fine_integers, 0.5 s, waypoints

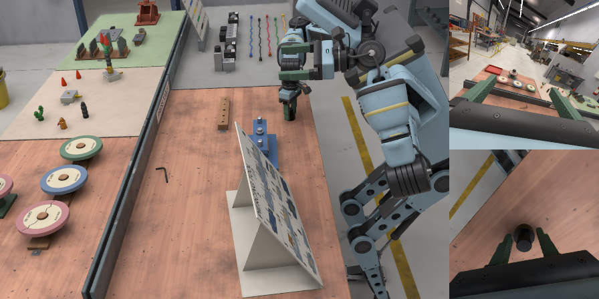R 356 -204 23, 0 0 -100, 50 87 0, 50. L 412 410 512, 99 -11 -7, -10 -98 16, 110. Base. Camera 477 1587 1013, 7 -84 -54, -100 -5 -7
35586,-20357,2319,-8111,-30335,54,4996,41229,40991,51239,21708,544,20052,11000,0,0,0

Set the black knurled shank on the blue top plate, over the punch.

35595,-20345,1771,-8136,-30342,40,2696,41228,41005,51236,21707,544,20055,11000,-49,-70,1
